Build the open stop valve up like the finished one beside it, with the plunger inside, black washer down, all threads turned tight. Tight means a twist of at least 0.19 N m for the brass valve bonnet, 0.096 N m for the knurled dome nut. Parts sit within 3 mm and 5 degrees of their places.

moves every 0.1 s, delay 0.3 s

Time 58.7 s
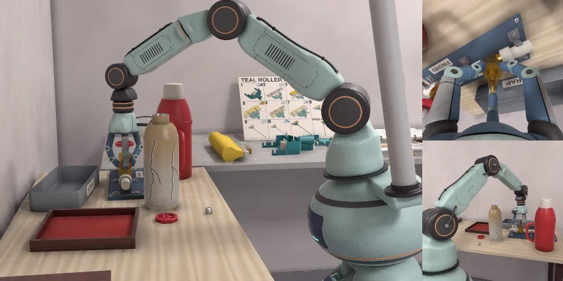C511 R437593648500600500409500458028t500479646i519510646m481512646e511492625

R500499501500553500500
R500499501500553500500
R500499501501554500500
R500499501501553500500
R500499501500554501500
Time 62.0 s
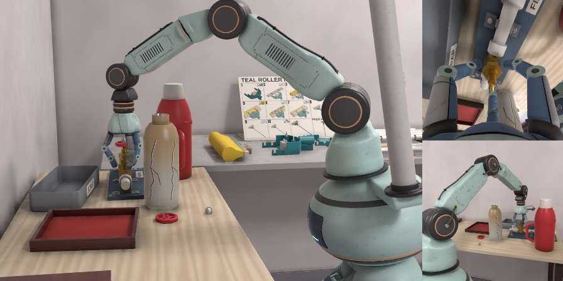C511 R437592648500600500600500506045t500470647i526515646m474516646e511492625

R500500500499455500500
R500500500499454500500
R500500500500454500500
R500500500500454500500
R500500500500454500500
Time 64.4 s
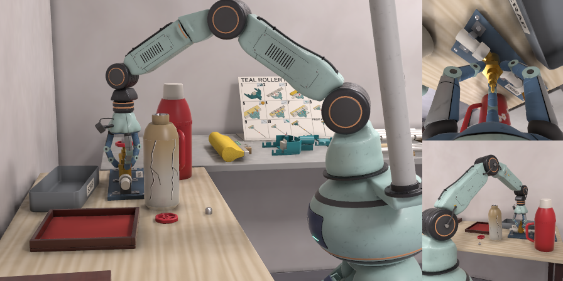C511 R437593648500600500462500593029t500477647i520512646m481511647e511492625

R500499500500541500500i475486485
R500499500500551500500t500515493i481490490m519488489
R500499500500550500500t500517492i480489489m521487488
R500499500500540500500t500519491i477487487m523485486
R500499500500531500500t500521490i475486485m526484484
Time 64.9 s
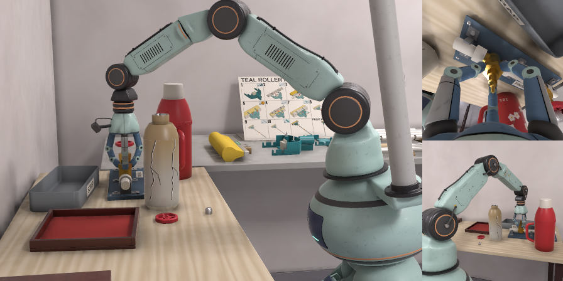C511 R437593648500600500503500600028t500478646i520511646m482511646e511492625

R500499501500526500500t500519491i478488487m523486486
R500499501501524500500t500516493i480490490m519487489
R499499501501524500500t500518492i477489488m521485487
R499500501500525501500t500520490i474489486m523483485
R499500501500525501500t500521489i472489484m523481483
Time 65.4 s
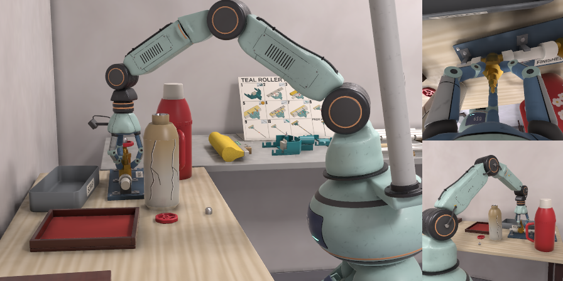C511 R437593648500600500567500574028t500478646i521510646m483512646e511492625

R500499501500524500500m522480484
R499499501500515500500i471491484m521479484
hold
hold
Rt500516493i477493489m518486489
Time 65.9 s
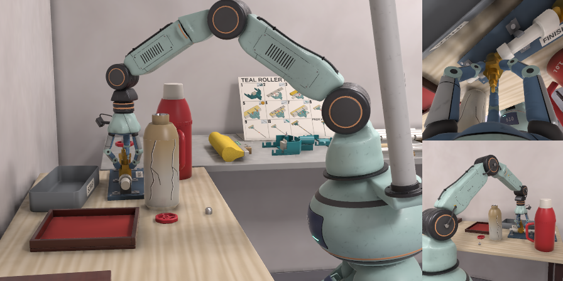C511 R437593647500600500590500543028t500478646i522508646m484514646e511492625

R500499502t500506498i492498497m506494497
Rt500499500i501500500m499500500
Rt500497500i502501500m497501500
Rt500495500i504503500m496502500
Rt500492499i506506500m490503499
Rt500492500i504506501m490502500
Rt500496500i502504500m493500500
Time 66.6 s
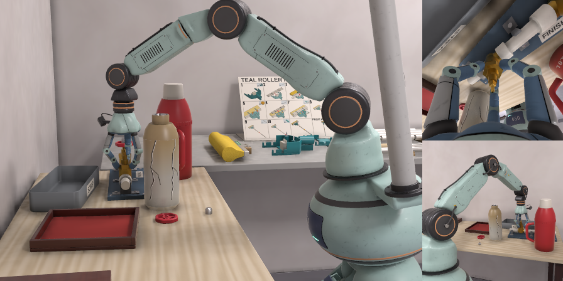C511 R437593648500600500591501542035t500474647i524510646m481516647e511492625

Ri500502500
hold
Rm500499500
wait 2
R500494500t500489500i510506500m491505500
R500485500
R500474500i508505500
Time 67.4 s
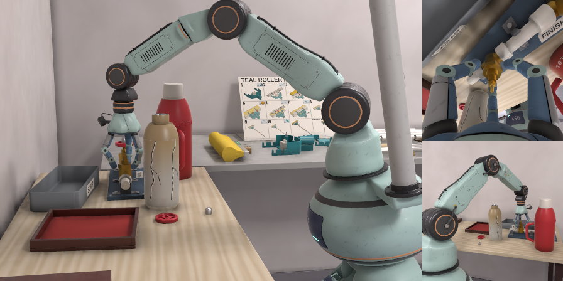C511 R437593648500600500591500542048t500468646i528515646m472516646e511492625

R500466499
R498458497500498500500
R495454493500495499500
R490457481500491499500
R486465469500489500500
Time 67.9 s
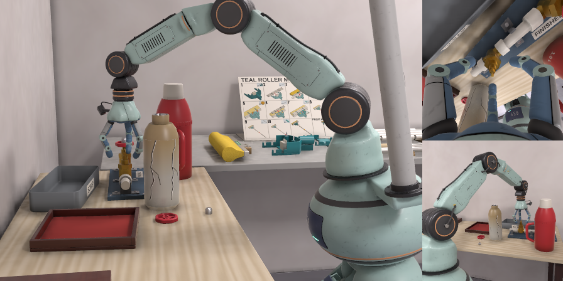C511 R437580648499600500591501542069t500457646i537521647m464521646e515486624

R484473459500488500500
R486480455500488500500
R490485452500487500500
R495488451500487500500
R502491450500488500500
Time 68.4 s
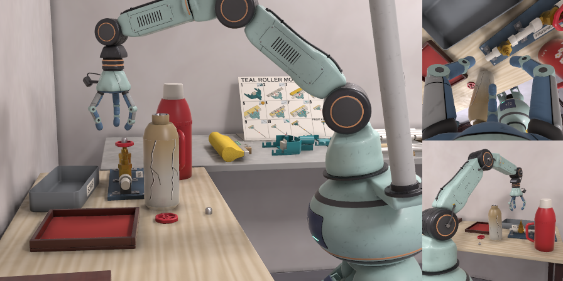C511 R430560633500600500581500558070t500457646i537521646m463521646e515485616

R509494451499488500500
R517498453499488500500
R525501455500488500500
R532505461500488500500
R537510467499488499500
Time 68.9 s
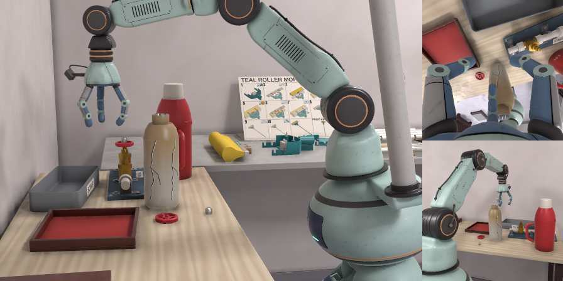C511 R431555606500600500565500576070t500457646i537521646m463521646e519481605

R540516473499487499500
R541521479500488500500
R540527484500488500500
R537532489499488499500
R532538493499488499500
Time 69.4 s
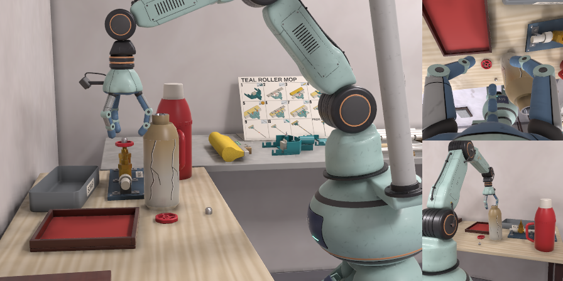C511 R450561587500600500545500589070t500457646i537521646m463521646e533469600

R527542495500488499500
R520545496500488500500
R515546498500487500500
R509540500500487500500
R504532500500488500500
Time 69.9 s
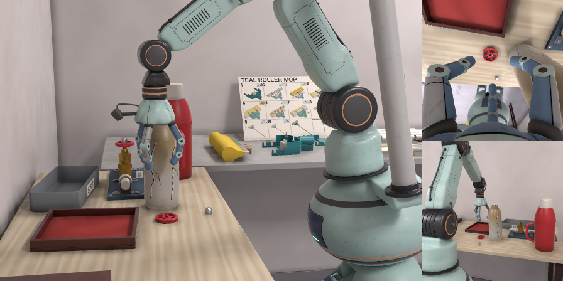C511 R468581582500600500524500597070t500457646i537521646m463521646e536468599

R502522500499491500500
R501514500499493500500
R500506500500496500500
hold
R500500500
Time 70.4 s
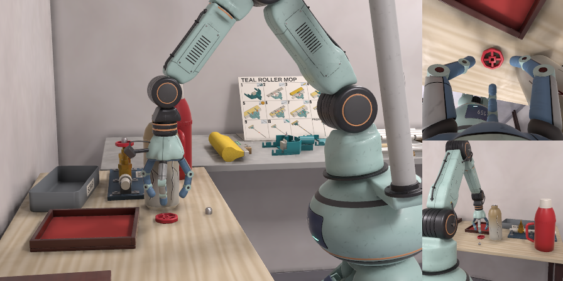C511 R472599582500600500502500600070t500457646i537521646m463521646e529473597

hold
hold
R500506500
R500513500
R500518500
R500519500
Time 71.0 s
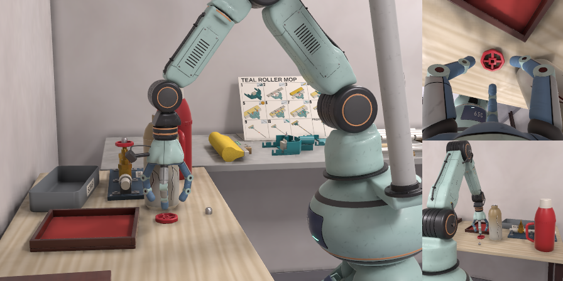C511 R471600582500600500501500600070t500457646i537521646m463521646e528473597

R500516500
R500511500
R500505500
hold
hold
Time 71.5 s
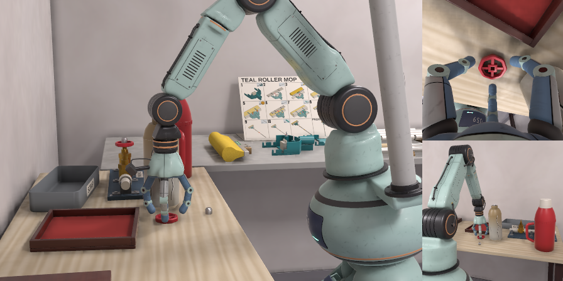C511 R471609582500600500501500600070t500457646i537521646m463521646e523478596

Rt500505500i496498500m504498500
hold
Rt500505500i496498500m504498500
Rt500505500i496498500m504498500
Rt500505500i496498500m504498500
Rt500505500i496498500m504498500
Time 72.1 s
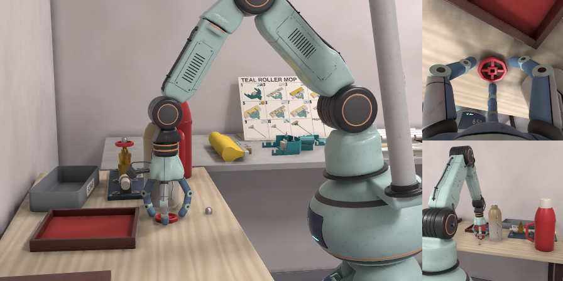C511 R471609582500600500501500600062t500461646i534520647m467519646e523478596

Rt500505500i496497500m504497500
Rt500503499i496497499m504497499
Rt500509497i488493496m512493496
Rt500515495i480489492m519489492
Rt500516494i479488491m521488491
R500497500i480488492m520489492
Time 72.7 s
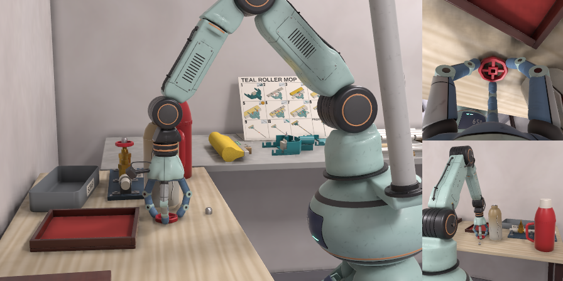C511 R471609582500600500501500600053t500466647i531518647m470518647e523478596

R500493500
R500487500t500515495
R500481500
R500476500
R500474500
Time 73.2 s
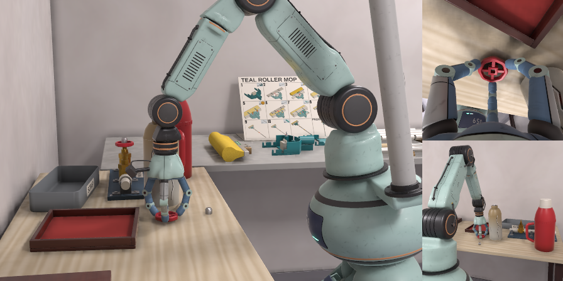C511 R471607582500600500501500600051t500468646i529517646m471517646e524476596

R500479500
R500486500
R500493500
hold
hold
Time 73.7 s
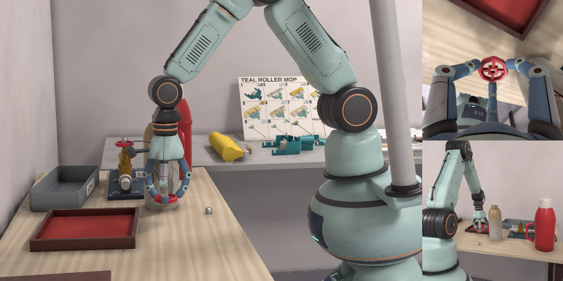C511 R472595582500600500501500600051t500468646i529517646m471517646e531471598

hold
R497494499500494500500
R492487497500488500500
R483482494500485500500
R473479492500485500500
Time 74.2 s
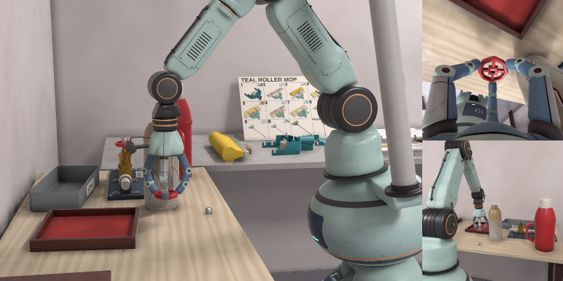C511 R471594582500600500497500600051t500468646i529517646m471517646e532471598

R464475492500486500500
R458473493500486500500
R456472498500485500500
R457473504500486500500
R461473515500486500500
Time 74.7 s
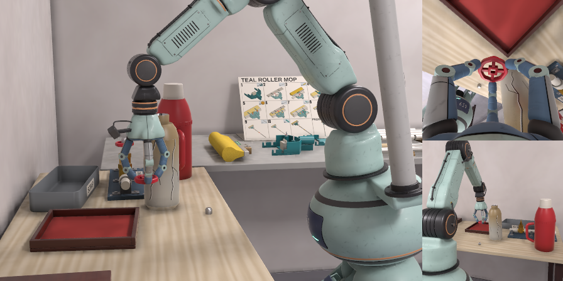C511 R455581578500600500470500595051t500468646i529517646m471517646e527474597

R466474527500486500500
R475479538500486501500
R483485545500485501500
R490489551500485500500
R495494553500486500500
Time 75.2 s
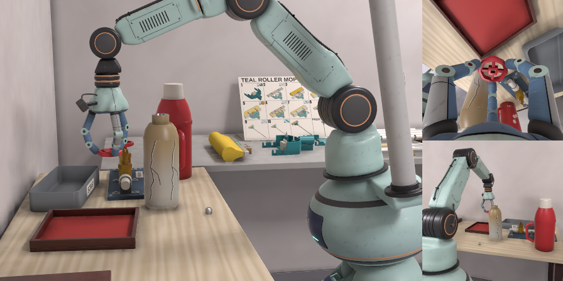C511 R435566591500600500443500582051t500468646i529517646m471517646e519481600

R499498553500486500500i481487492m521490492
R502500553501485500500
R504504552501485500500
R505507551500486500500
R505510551500486500500
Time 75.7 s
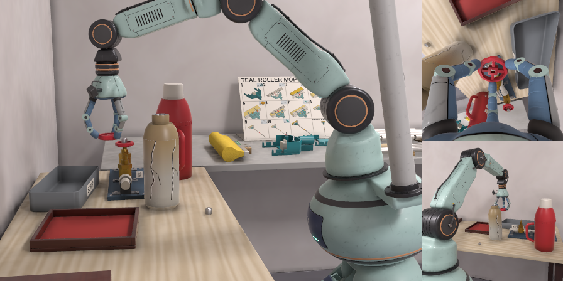C511 R433564617500600499424501565051t500468646i529517646m471517646e517482611

R505513549501485500500
R505515539501485500500
R505517528501486500500
R503515517500488500500
R501511507500491500500
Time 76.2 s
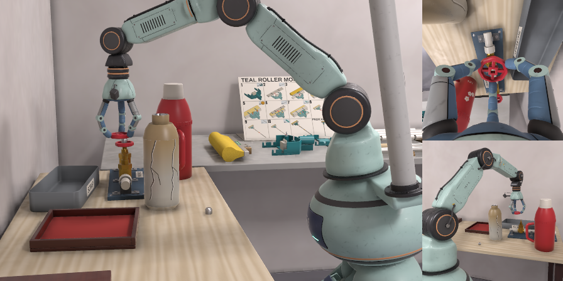C511 R436571645500600500408500540051t500468646i529517646m471517646e517485622

R500506502
hold
hold
hold
hold
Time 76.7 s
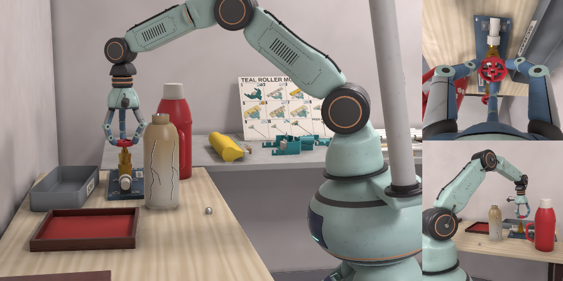C511 R437575648500600500405500530051t500468646i529517646m471517646e516486624

R501505500i480489492m520488492
R501509500
R500509500500501500500
R500507500
R500507500
R500507500
R500507500
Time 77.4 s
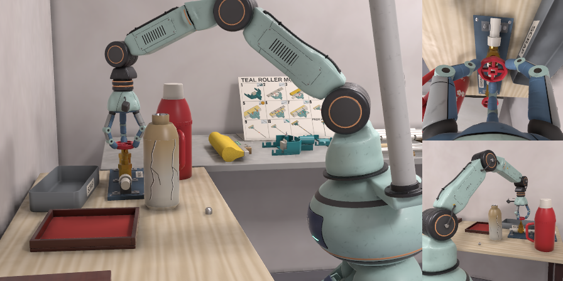C511 R437579648500600500405500531050t500468646i529517646m471517646e515487624

R500507500
R500507500
R500506500
hold
R500501500i481488493m521490492
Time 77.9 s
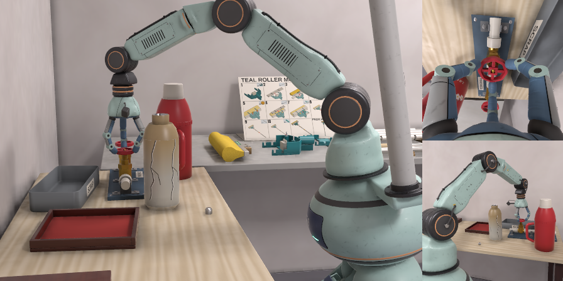C511 R437582648500600500405500531050t500468646i529517646m471517646e514488624

hold
hold
Rt500512497i484489495m518491494
Rt500499503i497497502m504498502
Rt500475506i519510506m482510506
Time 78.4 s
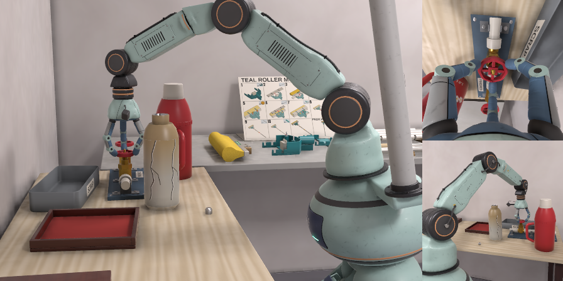C511 R437583648500600500405500531051t500468646i529517646m471517646e514488624

Rt500460503i536521502m463521502
Rt500458498i534520499m465520499
Rt500474495i524515495m475514495
Rt500490497i512507496m488507496
Rt500495498
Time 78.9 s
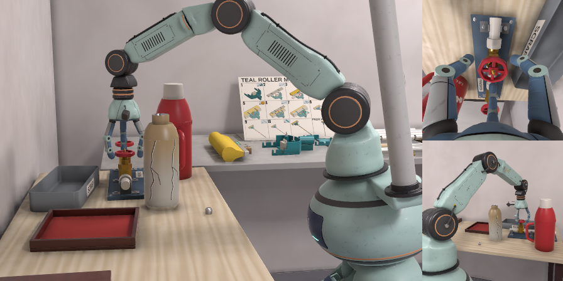C511 R437583648500600500405500531108t500437652i553530652m447531652e514488624

Ri503502499
Rt500500499i499500499m501499499
R500495500t500513500i490494500m510494500
R500488500
R502476501500498500500t500511500i491495500m510494500
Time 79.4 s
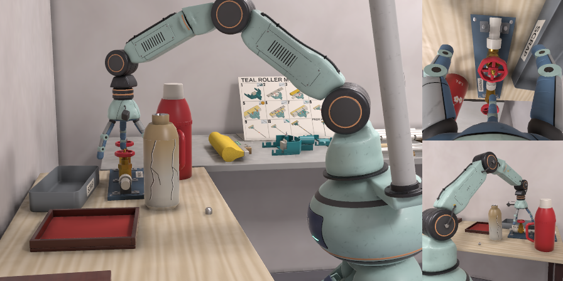C511 R437583648500600500405500531142t500418647i571541647m430541647e514488624

R505466503500494500500t500506499i491495499m509495499
R516463506500489500500t500505499i491495499m509495499
R530465510500485500500t500505500i491495500m510494500
R543471508500483500500t500506500i490494500m511494500
R548477503500482499500t500508500i489494500m511493500
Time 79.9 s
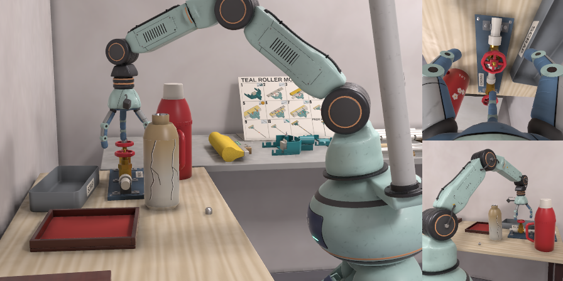C511 R438572649500600500403500525113t500434647i556532647m445532647e519482623

R550482494500482499500t500508500i490494500m510494499
R551484487500482499500t500508500i490494496m510494494
R549485479500482499500t500508500i490494492m510494491
R546487474500483499500t500508500i488493487m512493488
R543488469500483499500t500511496i490494489m510494491
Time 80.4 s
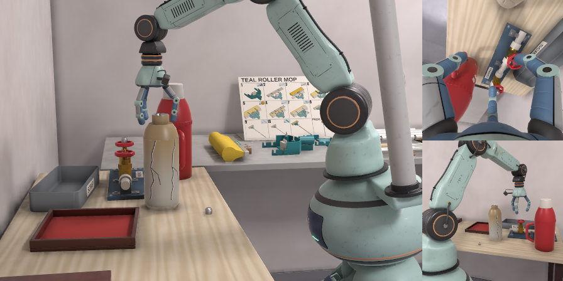C511 R462558650499600500400499492083t500445647i541524647m460523646e541465618

R539489465500482499500t500512492i490494494m510495495
R537491460500482499500t500512489i492495498m507496498
R534494457500482499500t500513490i495497500
R530499454499482499500t500510494i497498500
R527505452499482498500t500508497
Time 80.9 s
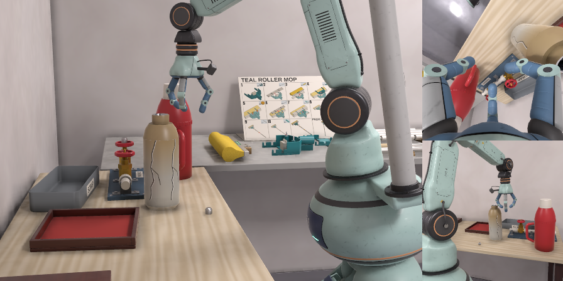C511 R486551634499600500408499460047t500461641i524514633m477514633e565455607

R521513452499482499500t500505499i499500500
R515522454499483499500t500500501
R508533461500483499500t500494502
R502542468499482500500t500503500
R497549476499482500500
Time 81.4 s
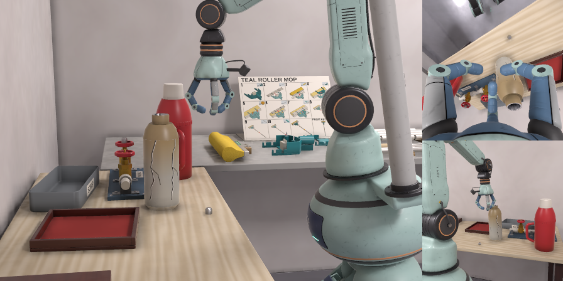C511 R501554609500600500427500432032t500475633i520512633m480512632e579454606

R494552484499482500500
R492553490499482500500t500502499
R492552495499483500500
R493547499500483500500
R494540501500483501500
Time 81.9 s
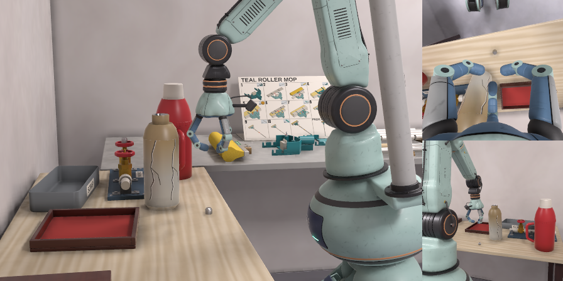C511 R500579595500600500454500411030t500477633i520512633m480512632e559457605

R496528501500485501500
R498517500500488500500
R500509500500492500500
R500503500
hold
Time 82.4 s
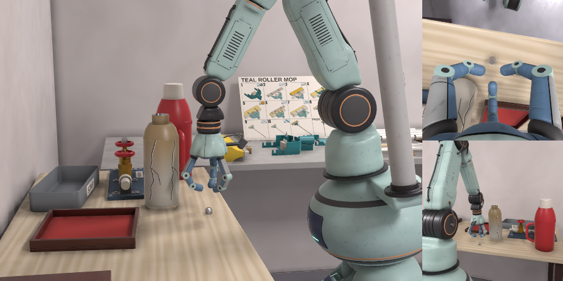C511 R497601595501600500484501401030t500477633i520512633m480512632e542464603

hold
hold
R500505500
R500510500
R499515500
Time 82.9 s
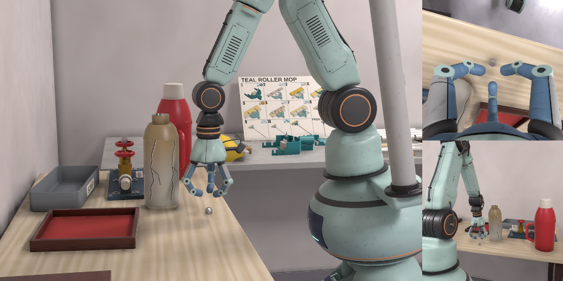C511 R497601595500600500487500401030t500477633i520512633m480512632e541464602

R499518500
R500517500
R500513500
R500510500
R500508500
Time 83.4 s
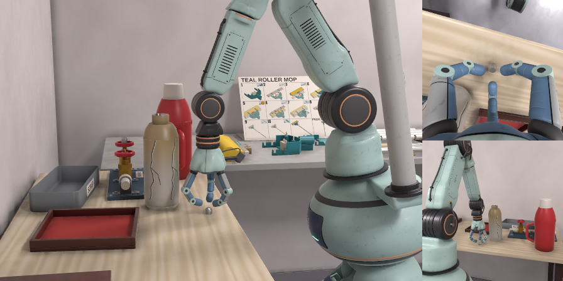C511 R497609595500600500487500401030t500477633i520512633m480512632e534468601

R500504500
hold
hold
hold
Rt500504500i496497500m504498501
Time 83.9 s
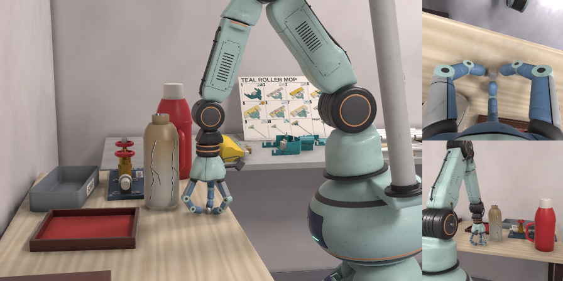C511 R497613595500600500487500401030t500477633i520512633m480512632e531470601

hold
Rt500504500i495497500m504498500
Rt500504500i495497500m505497500
Ri495497500m505497500
Rt500504500i495497500m505497500
Rt500504500i495497500m505497500
Rt500501499i497499498m502499498
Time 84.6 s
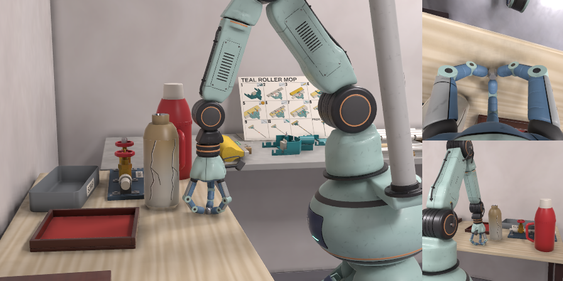C511 R497613595500600500487500401016t500483633i513508633m486508633e531470601

Rt500503497i494497495m506497495
Rt500505495i491495492m509495492
R500499500
R500495500
R500490500m508496495
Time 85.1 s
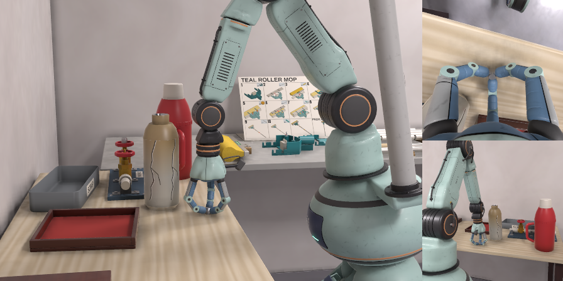C511 R497613595500600500487500401013t500485632i512507633m488507633e531470601

R500484500
R500478500
R500475500
R500476500
R500482500
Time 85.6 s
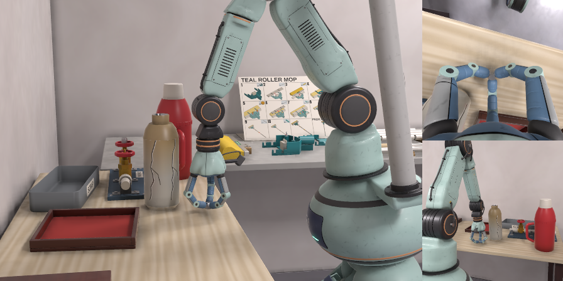C511 R497606595500600500487500401012t500485631i511506632m488507632e537466602

R500489500
hold
hold
hold
R499493500500496500500
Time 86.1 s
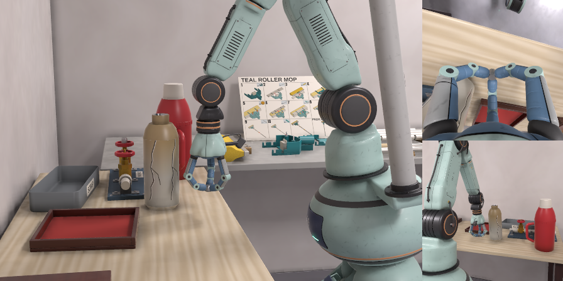C511 R497598595500600500487500401012t500485631i511506632m488507632e545463603

R500484501500493500500
R501474503500492500500
R501465506500491500500
R501457512500491500500
R501455519500492500500
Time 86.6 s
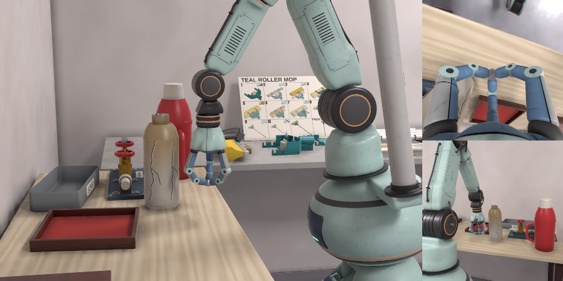C511 R497589596500600500497500400012t500485631i511506632m488507632e550460604

R500456528500492499500
R499462535500492499500
R496469541500492500500
R493476545501492500500
R488483548501492499500
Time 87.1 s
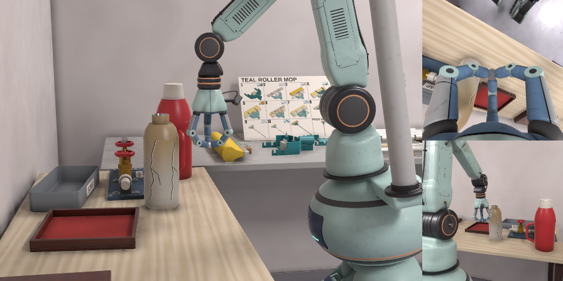C511 R497568608500600500512500401012t500485631i511506632m488507632e568455606

R482489548501492499500t500505498i492494494
R475495546501492500500
R469500543501492500500
R463505538501492500500
R458508532501491500500
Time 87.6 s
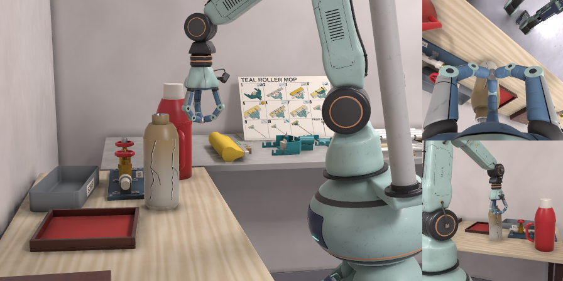C511 R489559633500600499527500404012t500485632i512506632m488506632e562456608

R454511524501491500500
R450513518500492500500
R449514511500492501500
R449516506501492501500
R450518500501492501500
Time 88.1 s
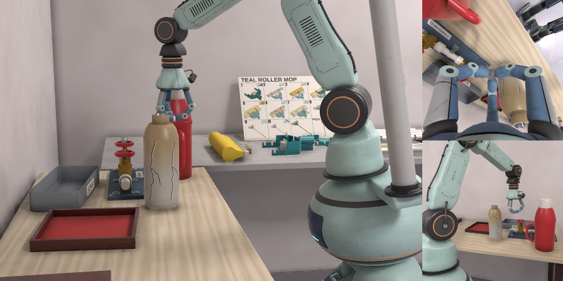C511 R467563649501600499542499409012t500485632i512506632m488506632e540466618

R452521496500492501500
R461522494500492501500
R472521494500492501500
R483518495500493501500
R492514497500495501500
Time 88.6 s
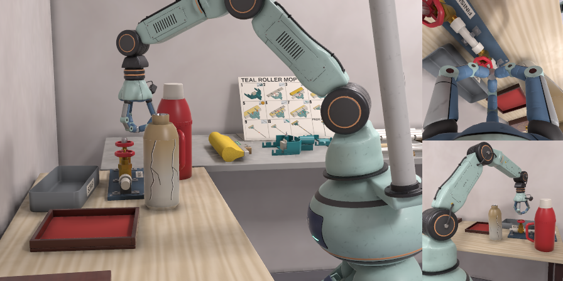C511 R441572649501600500556499417012t500485632i512506632m488506632e519482623

R498507499
R500502500500499501500
hold
hold
hold
